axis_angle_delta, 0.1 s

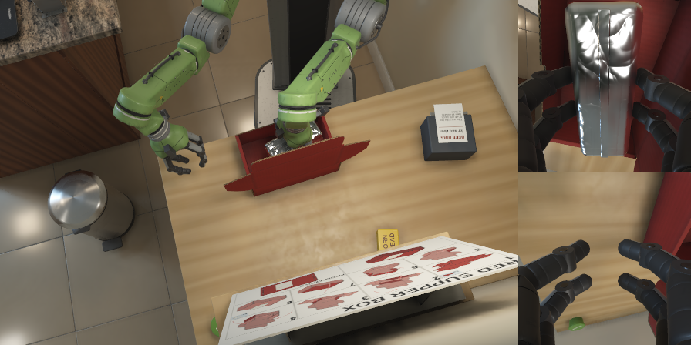R 531 -322 131, 21 33 -92, -36 90 25, 25, tips 18 -21 147, 18 20 146, -18 21 147, -18 -21 146. L 477 -56 132, -7 -4 -100, 89 46 -8, 50, tips 19 32 146, 18 -34 146, -18 -33 147, -18 33 147. Base. Camera 903 -55 1253, -29 -8 -95, -1 100 -8

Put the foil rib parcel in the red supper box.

right position: 0.0 0.0 0.0; rotation: 0.92 -0.09 0.38 0.1; gripper: 2.5; index: 0.0 0.0 -0.1; middle: 0.0 0.0 0.0; ring: 0.0 0.1 0.0
left position: 1.6 -4.4 -1.2; rotation: 0.18 -0.38 -0.91 9.4; gripper: 3.5; thumb: 0.0 -0.8 -0.2; index: 0.0 1.2 -0.2; middle: 0.0 1.3 -0.3; ring: 0.0 -1.4 -0.3
base: 0.0 0.0 0.0
